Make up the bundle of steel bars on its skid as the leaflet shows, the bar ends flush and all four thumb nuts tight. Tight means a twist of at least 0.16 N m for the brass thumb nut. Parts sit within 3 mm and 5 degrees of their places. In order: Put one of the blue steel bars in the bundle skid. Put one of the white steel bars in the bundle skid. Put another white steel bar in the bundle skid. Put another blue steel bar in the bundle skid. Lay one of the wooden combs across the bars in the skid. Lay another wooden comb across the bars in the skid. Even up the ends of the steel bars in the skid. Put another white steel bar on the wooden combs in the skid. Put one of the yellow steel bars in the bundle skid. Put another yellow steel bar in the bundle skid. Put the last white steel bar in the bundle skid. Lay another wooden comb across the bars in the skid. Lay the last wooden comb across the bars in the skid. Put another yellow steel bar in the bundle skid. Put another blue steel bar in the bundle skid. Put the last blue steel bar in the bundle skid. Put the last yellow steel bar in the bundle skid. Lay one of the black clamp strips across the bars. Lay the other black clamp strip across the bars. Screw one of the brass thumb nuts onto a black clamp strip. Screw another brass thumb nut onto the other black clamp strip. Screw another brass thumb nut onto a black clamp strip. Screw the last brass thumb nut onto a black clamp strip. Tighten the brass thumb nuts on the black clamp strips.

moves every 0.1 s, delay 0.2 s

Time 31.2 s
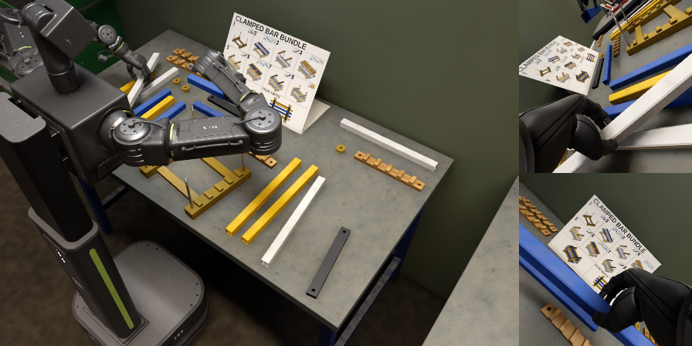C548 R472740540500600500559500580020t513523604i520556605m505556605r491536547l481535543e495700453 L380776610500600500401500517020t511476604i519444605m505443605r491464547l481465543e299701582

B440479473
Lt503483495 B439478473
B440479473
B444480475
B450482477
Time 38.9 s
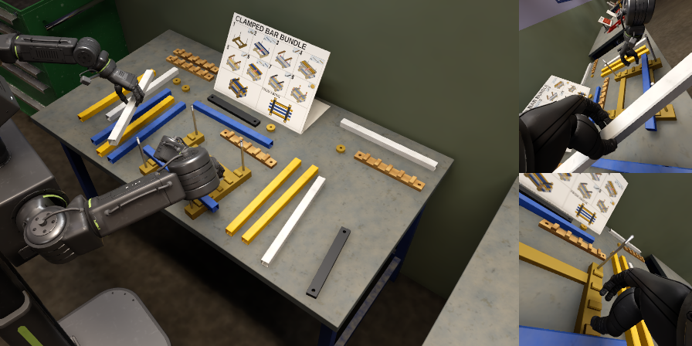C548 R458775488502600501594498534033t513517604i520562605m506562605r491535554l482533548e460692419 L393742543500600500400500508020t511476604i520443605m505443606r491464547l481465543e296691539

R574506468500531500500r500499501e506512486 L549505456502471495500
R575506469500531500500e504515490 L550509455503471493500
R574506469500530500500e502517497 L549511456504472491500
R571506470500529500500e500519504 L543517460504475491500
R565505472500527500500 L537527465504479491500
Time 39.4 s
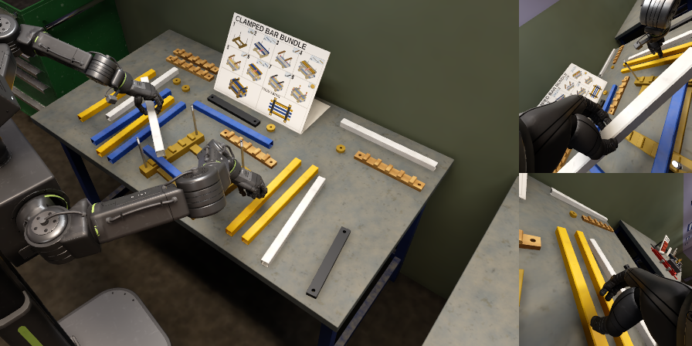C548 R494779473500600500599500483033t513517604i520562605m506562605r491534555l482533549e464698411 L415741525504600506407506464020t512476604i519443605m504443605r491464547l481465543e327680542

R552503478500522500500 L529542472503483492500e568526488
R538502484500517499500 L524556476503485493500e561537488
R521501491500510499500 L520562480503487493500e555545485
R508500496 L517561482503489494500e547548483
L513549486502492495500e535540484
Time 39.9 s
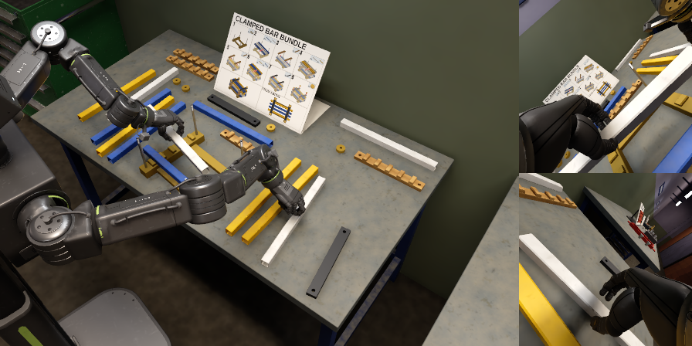C548 R519781463499600500587501450033t513517604i520562605m506562605r491534555l482533549e463706415 L431758512513598513423519439020t513476604i519443605m504443605r491464547l481465543e356691537

L508537489501494496500
L503521493
L500509497501498499500
hold
hold
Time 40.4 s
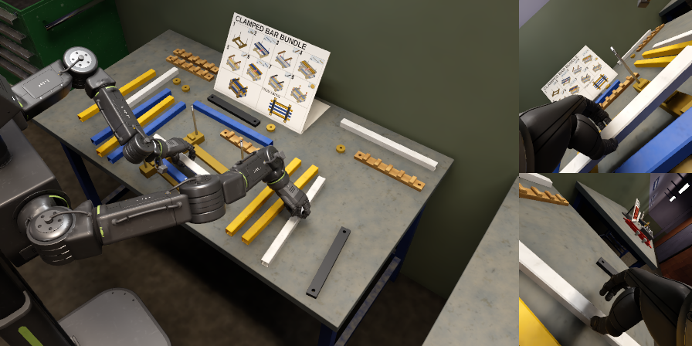C548 R520781463500600500586500448033t513517604i520562605m506562605r491534555l482533549e463706415 L436775507518597517431525432020t513476604i519443605m504443605r491464547l481465543e365703532

hold
hold
hold
R498498500
R497498500 L498499501
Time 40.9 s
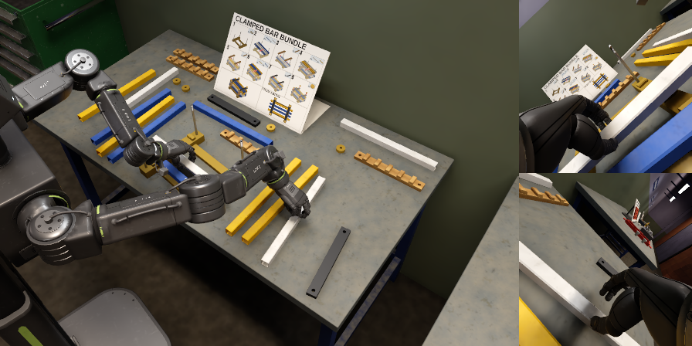C548 R520781463500600500586500448033t513517604i520562605m506562605r491534555l482533549e463706415 L436776507518597518431525432020t513476604i519443605m504443605r491464547l481465543e366703532

hold
hold
hold
hold
R499500501 L498504498504500498500e507502495
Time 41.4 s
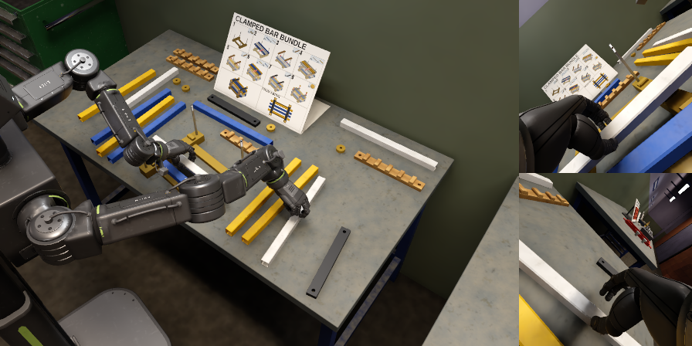C548 R520781463500600500586500448033t513517604i520562605m506562605r491534555l482533549e463706415 L436776507517597518431525432020t513476604i519443605m504443605r491464547l481465543e365704532

R500501502 L498509498507500497500e519493487
R499507502 L498511498507500497500
R499512500 L499508499e513496490
R499516499 L497505498e508497494
R498517499 L495502497t500483494e507494495
R498514499 L495500497498500502500
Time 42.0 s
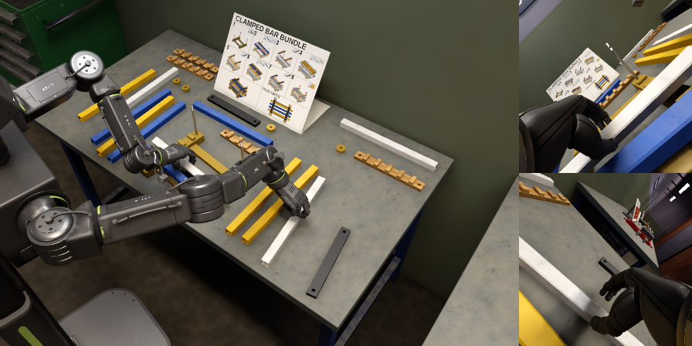C548 R520783464499600500586501448033t513517604i520562605m506562605r491534555l482533549e462708416 L436780507520595524432532434020t513476604i519443605m504443605r491464547l481465543e370702528

R498509500t500502500i500498500m500497500 L496500497495500506500
R498504499t500507500i500492500m500491500 L499501500490500511500
R498502499i500493501m500494500 L501502502486500515500
Ri499499500m500498499r500500499 L503501505486500514500t500486496i499511497m500511496
Rt501509498i499498499m499497498r500500498l500500498 L505501506489500511500t500489497i499508498m500508497
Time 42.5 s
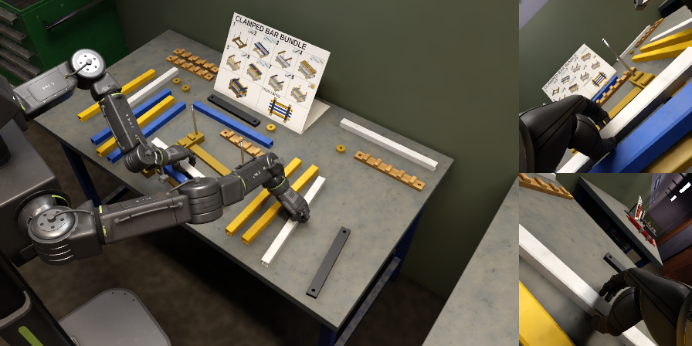C548 R520789464500600500586500448024t513521604i520558605m506558606r491534555l482533549e461712418 L435781507512598518430521432020t512474603i520442605m504442606r491464547l481465543e370699528

Rt501516495i499494497m499493496r500500497 L504501504493500506500t500496499i500503499m500503499
R498499499i499493498 Lt500499499i500499500m500499500
Rt501516495i499491498m500490497r500500498l501500498 Lt500500499i500497500m500497500
Rr500500498 L499500500i500497500m500497500
Rr500500498l501500498 Lt501500500i500497500m500497500
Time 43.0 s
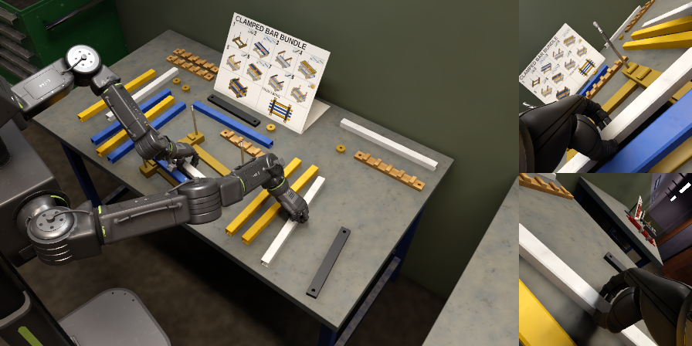C548 R520789464500600500586500449020t513524604i520557605m505557604r491534553l482533547e460712419 L436782508500600505428503430023t512478604i519442605m505442606r491464547l481465543e369698529

R498497499r500500498l500500498 Li500500501
R497486500 Li500501500
R494473502500498499500r500501498l500500498 L498498500
R486456508501493499500 L496489503500503500500t500498500e495490503
R475444515501488500500 L492481508500506500500t500500499i500498500m500498500e488482507
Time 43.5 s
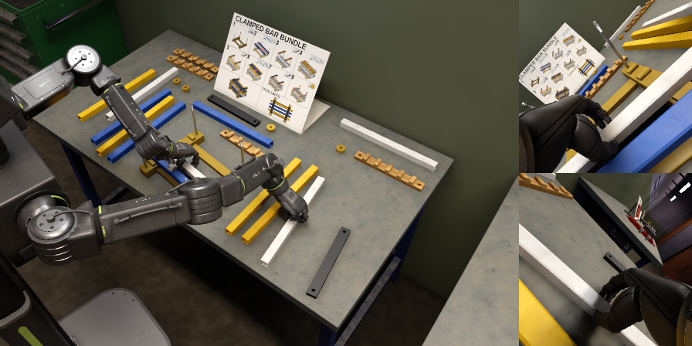C548 R520787464500600500586500448020t513524604i520557605m506556605r492533550l482533545e462710417 L436782508500600505428503430027t512479604i519440605m505439606r491464547l481465543e369698529

R465438521500484500500r500501499l500501499 L485480516499513500500e473484516
R458438525500481500500e501456491 L478486525499519501500t500502500r500500501l500500501e456494526
R455439528500479500500e496452497 L471493533499525501500t500503501r500502503l500501503e441503530
R454440529500478500500e493454499 L467497539499529501500t500504501m500501500r501502503l501502503e433507528
R454441529500478499500t501517495r500501499l500501500e489456501 L464499541499531501500r500501505l500501503e432508524
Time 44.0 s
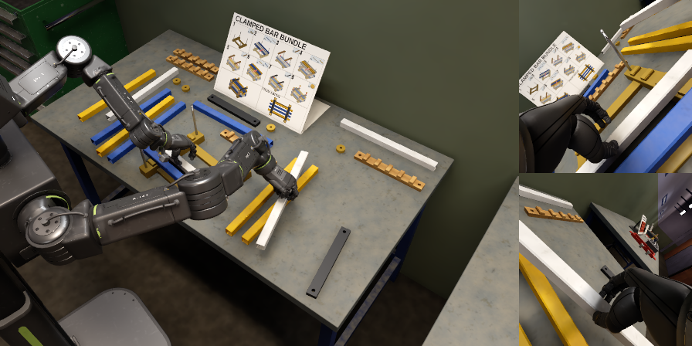C548 R508764472501600501594500467020t513524604i520557605m506556605r492535548l482534543e464690410 L432776514500600504418502443029t512480603i519439605m505437606r491464548l481465543e355693537

R453444528501478499500e486457504 L464499542499532501500i500499500r500500504l500500502e434507517
R451455530501477498500e486464507 L464500541499532501500r500500504l500500501e442504509
R449468531502476498500e487475509 L465500541498532501500r500500502l501500501e454498506
R448484532502475497500e490487513 L467501539499530500500l501500501e465498502
R449496532502475497500e492495514 L472501537499528499500r500500501l500500501e469510502
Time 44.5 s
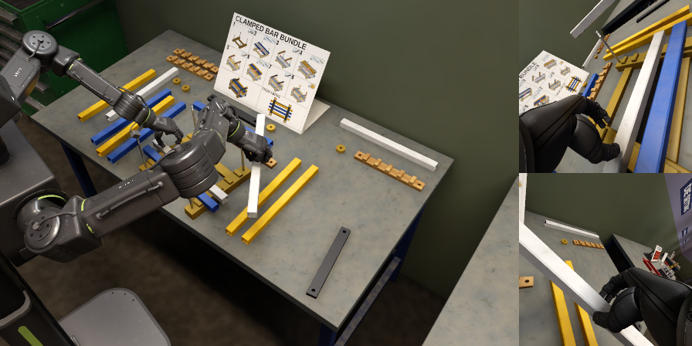C548 R488742485503600502600497500020t513524604i520556605m506556605r492536547l482535543e459673411 L416776532499600503401499487033t512483604i519438605m505438606r492466554l481467547e328696544

R448504533502474495500e492499519 L472503536500527499500l500500501e471526500
R444509534503473494500e493506522 L469506537499530500500l500500501
R444514533504473493500e492510525 L467507538499531500500l500500501
R448521530504476493500 L467507536498531499500l500500501
R457533525503480494500 L472506531499527499500
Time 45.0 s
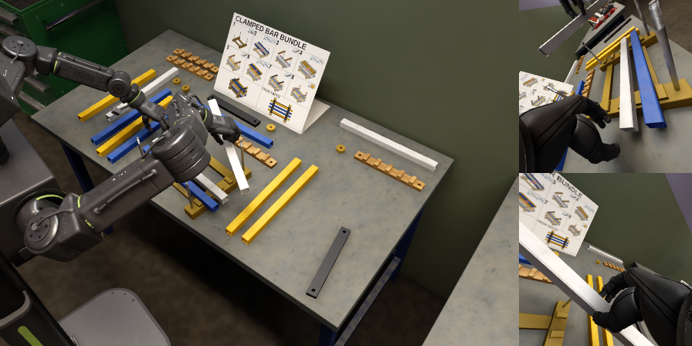C548 R465742500509599507592489538020t513524604i520556605m506556605r492536547l482535543e455673420 L403778550499600502405499530033t512483604i519438605m505438606r492466555l482467548e315704544

R465548520503483495500e499543526 L479504524499522499500
R471558516502486495500e501554523 L487502515500514500500
R475561514502487495500e501562519 L494501507500508500500
R479553511503490495500e498557515 L497500501
R482542508502492496500e497546511
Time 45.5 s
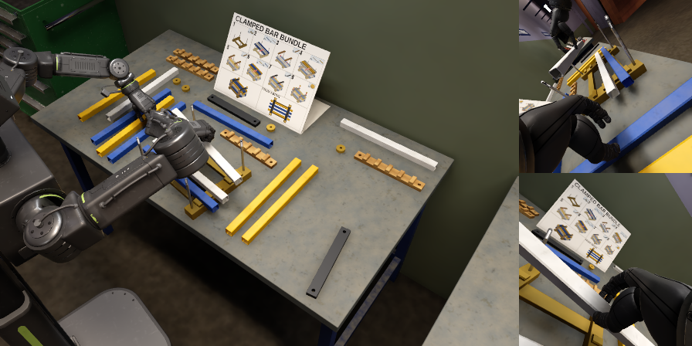C548 R449761511515598514576480562020t513524604i520556605m506556605r492536547l482535543e454690430 L393781562501600499420501560033t512483604i519438605m505438606r492466555l482467549e316709544

R488528505502495497500e497532505
hold
hold
hold
hold
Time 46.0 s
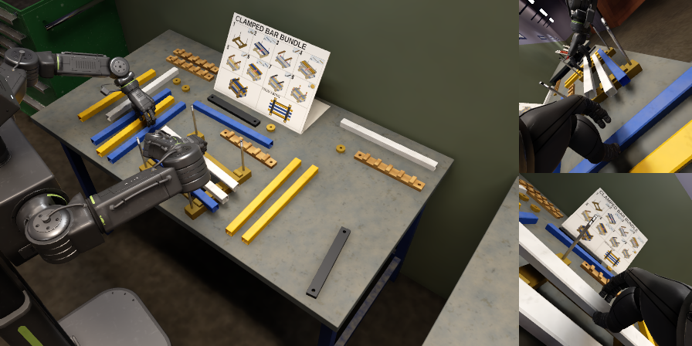C548 R443776515518597517569475568020t513523604i520556605m506556605r492536547l482535543e453703433 L393781562500600499421501561033t512483604i519438605m505438606r492466555l482467549e316709544

hold
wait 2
R501499498 L501498497
hold
hold
R500498498
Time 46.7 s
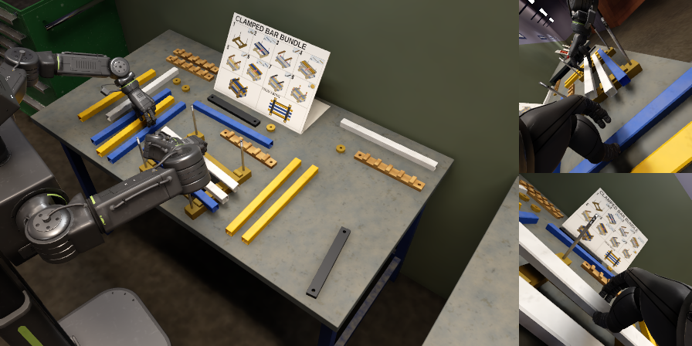C548 R443776515518597517569475568020t513523604i520556605m506556605r492536547l482535543e453703433 L393781562500600500421501561033t512483604i519438605m505438606r492466555l482467549e317709544

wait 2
R498503497502500497500 L499506499501500501500
R496508497503500494500 L499513499
R496511497503500495500 L499518499
R498509498502500497500 L499518499
R498505497 L499515498
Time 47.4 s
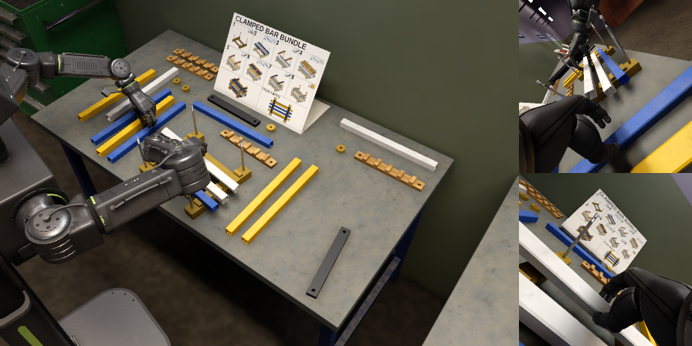C548 R443778515522596519568471567020t513523604i520556605m506556605r492536547l482535543e452705434 L393783562500600500421500561033t512483604i519438605m505438606r492466555l482467549e318711544

R497501495t500518494m499492497 L500510498t501498500i501502500m501503499l501501501
R496500495498500502500 L500505498t501492500i501507500m501509499
R497500496495500505500 L499502499t500494501m500506500
R500501499489500511500 Lt500496500i499501500m500502500r500500499l500500499
R503501501485500515500t501514495i499490497m499489496e502502498 Lt501491497i499502499m500503498r500500497l500500498
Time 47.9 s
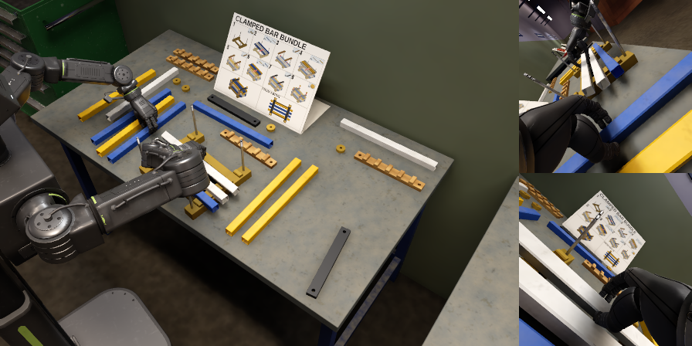C548 R442780514522596519568471567020t512525604i520558605m505558606r492536547l482535543e452707434 L393789562500600500421500561024t513479604i520442605m506442605r492466555l482467550e319713543

R505501504486500514500 Lt502484494i499506498m500507496
R506502504490500511500t500511497i500492498m500491497 L500497498i499507498m499508497l501500498
R504501503494500507500t500504499i500498500m500497499 L501485497500498500500t501485495i499509498m499511497r500500498l501499498e499491501
Rt500501500i500502500m500502500 L504470495501496500500r500500498e495483502
R500500499t500501499i500503500m500503500 L510449492501493500500i499509498r500500498l500500498e490474502
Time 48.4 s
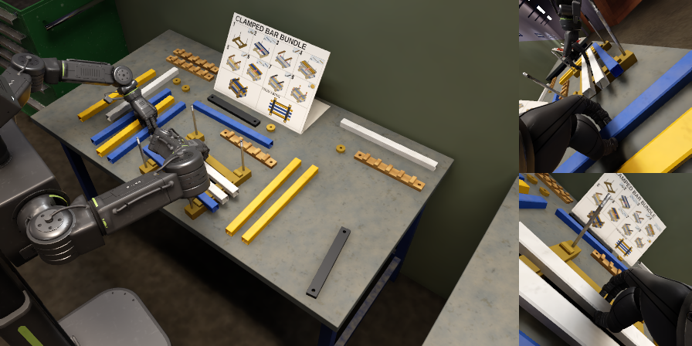C548 R443782515505600502571496570020t512524604i520557605m505557606r492536547l482535543e452707434 L393789562499600500421499561021t513475603i520442605m505442605r492466553l483467548e318713544

R501499498t501500499i500503500m500503500 L514434489500491500500t501484495r500500498l500500498e487471501
R505490494t501499500i500503500m500503500 L517424487500489499500e488469501
R510482488t501498500i500503500m500503500 L518421486500487499500m500509496r500500498l500499498e493470500
R521481477t500492500i500505500m500505500r500499503l500499501 L519422485500486500500e496470499
R532487465i500503500l500498504 L520427484500486500500e502472499
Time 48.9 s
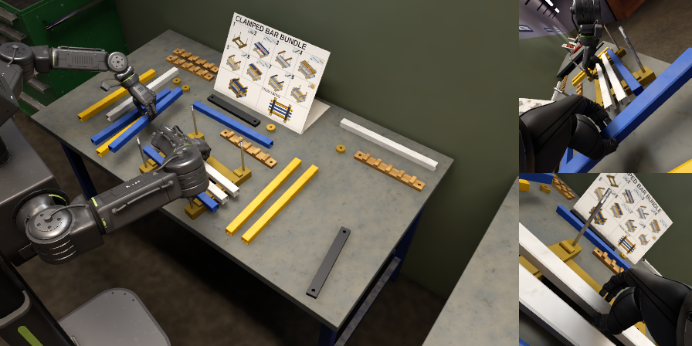C548 R444780515503600500571498570027t513521604i520561605m505561606r492536547l482535543e454705432 L398765559500600501414499551020t513476604i520443605m505444605r492466550l482467545e313701544

R543493454500501500500t500495501m500502500r500497504l500499503 L524441481500484499500r500499499l500499499e506476499
R549497447500502501500r500499505l501498503 L529458479500480499500e510479499
R553499444l501499504 L535477475501475498500e518482500
R553499444 L539491472501472498500e523480499
R554500443500501501500r500500502 L542501469502470496500r499499499
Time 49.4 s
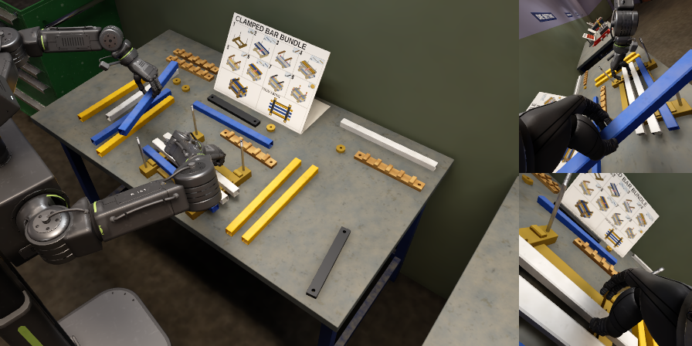C548 R460776498503600501572498569038t512514605i520565605m505565606r492533553l482533547e464700412 L408740551500600502404499527020t513476604i520444605m505444605r492465548l482465543e315690543

R553501443 L543505468502469495500
R554501442500502500500e505495447 L544506467503468494500
R554501443500502500500 L544506466503468493500
R553502443 L543506467503469492500
R553502444499501501500e497505455 L543507468504470490500
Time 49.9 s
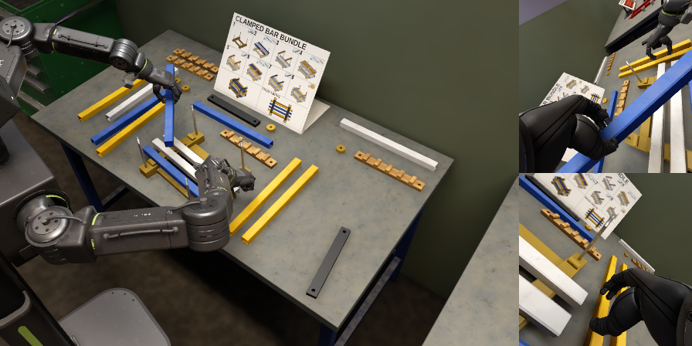C548 R484776473502600501573498568038t513514605i520565605m505565606r492534555l482533550e468698386 L427741539503600505402504481020t513476604i520444605m505444605r491464547l482465543e331682542

R553502444499502501500 L539511471504472490500
R553502443 L534517475503475490500
R553502443e494507469 L526533480503480492500
R553501444500501500500 L519550485502485493500
R553501444500502500500 L513562489502489495500e534543488
